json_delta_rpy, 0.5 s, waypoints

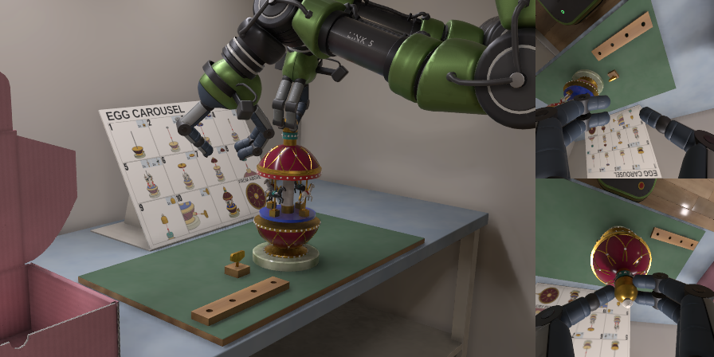R 519 30 257, 9 12 -99, -36 93 8, 20, tips 0 -19 129, 12 18 131, -12 18 130. L 487 232 241, 28 -20 -94, 58 82 0, 35, tips 0 27 129, 12 -26 131, -12 -25 130. Base. Camera -168 923 422, 62 -75 -22, -77 -64 3

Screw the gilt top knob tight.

{"right": {"position": {"x": -0.9, "y": 1.8, "z": 0.6}, "rotation": {"roll": 0.3, "pitch": -0.4, "yaw": 61.1}, "grip": 0.21, "thumb": {"thumb_x": 0.0, "thumb_y": -3.0, "thumb_z": 0.0}, "index": {"index_x": 0.0, "index_y": 4.0, "index_z": 0.0}, "middle": {"middle_x": 0.0, "middle_y": 3.0, "middle_z": 0.0}}, "left": {"position": {"x": 0.0, "y": -0.2, "z": 0.1}, "thumb": {"thumb_x": 0.0, "thumb_y": 0.1, "thumb_z": -0.1}, "index": {"index_x": 0.0, "index_y": 0.3, "index_z": 0.0}, "middle": {"middle_x": 0.0, "middle_y": 0.3, "middle_z": 0.0}}, "base": {"forward": -0.1, "left": 0.0, "turn_left": 0.0}}
